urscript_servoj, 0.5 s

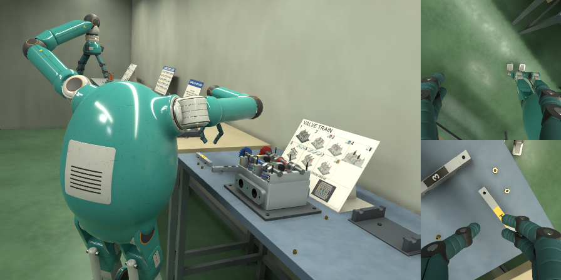R joints 88 46 -66 85 89 -94 -45, 511 -129 979, -1 1 -100, -20 98 1, 30, tips 0 -24 145, 12 23 146, -12 23 147. L joints 147 100 -106 95 -62 115 -65, 337 429 1256, 0 0 -100, 0 -100 0, 126, tips 0 75 145, 12 -74 147, -12 -74 147. Torso joints 484. Base. Camera -1069 -713 1400, 91 34 -24, 36 -93 7
servoj([1.5280, 0.8046, -1.1493, 1.4865, 1.5620, -1.6375, -0.7810]) # right
rq_move(194) # right
set_thumb([0.000, -0.024, 0.145]) # right
set_index([0.012, 0.023, 0.146]) # right
set_middle([-0.012, 0.023, 0.147]) # right
servoj([2.5574, 1.7368, -1.8584, 1.6502, -1.0864, 2.0096, -1.1337]) # left
rq_move(0) # left
set_thumb([0.000, 0.075, 0.145]) # left
set_index([0.012, -0.074, 0.147]) # left
set_middle([-0.012, -0.074, 0.147]) # left
set_torso([0.484])
set_base([0.000, 0.000, 0.0000])

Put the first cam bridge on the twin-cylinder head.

servoj([1.5101, 0.7020, -1.1928, 1.4030, 1.4973, -1.5848, -1.3189]) # right
set_thumb([0.000, -0.025, 0.146]) # right
set_index([0.012, 0.022, 0.146]) # right
servoj([2.5585, 1.7371, -1.8577, 1.6501, -1.0861, 2.0106, -1.1332]) # left
